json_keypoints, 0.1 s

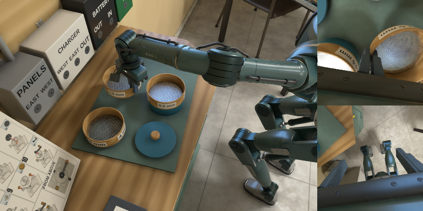R 416 14 340, 0 0 -100, 0 -100 0, 110. L 524 503 78, 0 0 -100, 100 -6 0, 4. Base. Camera 45 897 776, 41 -45 -80, -76 -65 -2
{"right": {"points": [416.4, 14.2, 459.7, 416.4, 79.2, 339.7, 416.3, -50.8, 339.8]}, "left": {"points": [523.9, 502.8, 197.8, 536.1, 502.4, 77.9, 512.2, 503.9, 77.8]}, "base": [0.0, 0.0, 0.000]}

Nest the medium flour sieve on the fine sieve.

{"right": {"points": [416.2, 14.2, 459.8, 416.2, 79.2, 339.8, 416.1, -50.8, 339.8]}, "left": {"points": [506.4, 496.0, 241.3, 516.7, 495.7, 121.3, 496.7, 496.9, 121.3]}}
